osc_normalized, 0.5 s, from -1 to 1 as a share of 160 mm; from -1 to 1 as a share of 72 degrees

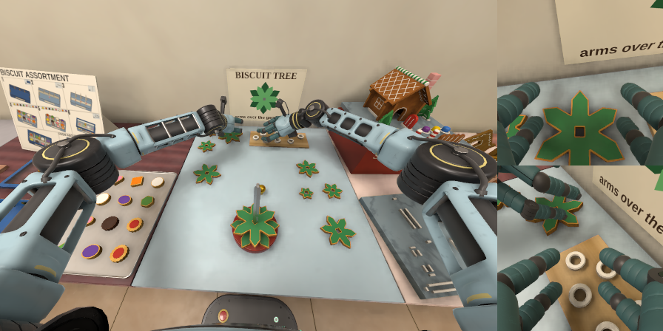R 696 -34 59, 40 69 -60, 86 -50 0, 35, tips 19 -26 131, 19 25 131, -19 26 131, -19 -26 131. L 739 115 54, 79 -13 -60, -16 -99 0, 73, tips 19 45 131, 19 -44 131, -19 -45 131, -19 45 131. Base. Head 3 47. Camera 134 4 458, 68 4 -73, 5 -100 0

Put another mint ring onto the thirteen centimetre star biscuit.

[-0.004, 0.002, -0.109, 0.000, 0.000, 0.000, 0.55, 0.000, 0.031, 0.000, 0.000, -0.032, 0.000, 0.000, -0.031, 0.000, 0.000, 0.019, 0.004, 0.000, 0.000, 0.000, 0.000, 0.000, 0.000, -0.31, 0.000, 0.000, 0.000, 0.000, 0.000, 0.000, 0.000, 0.000, 0.000, 0.000, 0.000, 0.000, 0.000, 0.000, 0.000, 0.000, 0.000]
